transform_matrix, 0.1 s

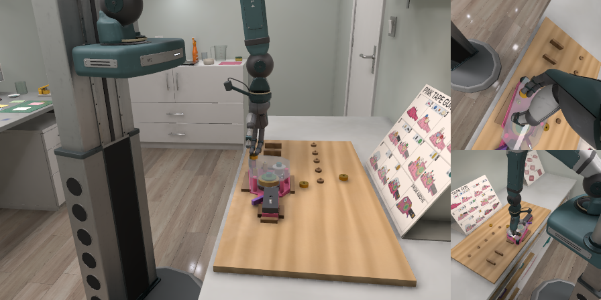R 394 97 112, 4 -60 -80, -5 80 -60, 49, tips 15 14 124, 23 77 125, 6 78 125. Base. Camera 771 -843 493, -41 84 -36, 90 43 -3
matrix: -0.998 -0.048 0.039 0.394 -0.062 0.797 -0.600 0.097 -0.002 -0.602 -0.799 0.112; gripper: 0.049; thumb: 0.015 0.014 0.124; index: 0.023 0.077 0.125; middle: 0.006 0.078 0.125
base: 0.000 0.000 0.000

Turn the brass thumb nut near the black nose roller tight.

matrix: -0.883 0.375 -0.281 0.382 0.469 0.705 -0.532 0.098 -0.002 -0.602 -0.799 0.109; gripper: 0.055; index: 0.024 0.085 0.126; middle: 0.006 0.083 0.127
